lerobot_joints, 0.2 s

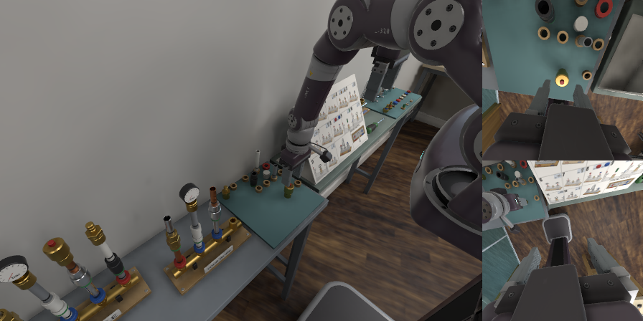R joints -13 1 20 125 0 34 13, 327 -126 383, 0 0 -100, 0 -100 0, 94. L joints -20 56 32 77 1 14 19, 431 56 99, 0 0 -100, 0 -100 0, 47. Torso joints 945. Base. Camera 124 585 677, 54 -53 -65, -69 -72 1
{"right_j1.pos": -13.5, "right_j2.pos": 1.2, "right_j3.pos": 20.0, "right_j4.pos": 124.8, "right_j5.pos": 0.0, "right_j6.pos": 33.9, "right_j7.pos": 13.5, "right_grip.pos": 100, "left_j1.pos": -19.6, "left_j2.pos": 56.0, "left_j3.pos": 32.3, "left_j4.pos": 77.2, "left_j5.pos": 0.8, "left_j6.pos": 14.4, "left_j7.pos": 18.8, "left_grip.pos": 50, "t1.pos": 944.6, "forward.pos": 0.0, "left.pos": 0.0, "turn_left.pos": 0.0}

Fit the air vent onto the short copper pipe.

{"right_j1.pos": -13.5, "right_j2.pos": 1.2, "right_j3.pos": 20.0, "right_j4.pos": 124.8, "right_j5.pos": 0.0, "right_j6.pos": 33.9, "right_j7.pos": 13.5, "right_grip.pos": 100, "left_j1.pos": -19.3, "left_j2.pos": 56.1, "left_j3.pos": 32.2, "left_j4.pos": 77.0, "left_j5.pos": 0.8, "left_j6.pos": 14.5, "left_j7.pos": 18.6, "left_grip.pos": 50, "t1.pos": 944.6, "forward.pos": 0.1, "left.pos": 0.0, "turn_left.pos": 0.0}
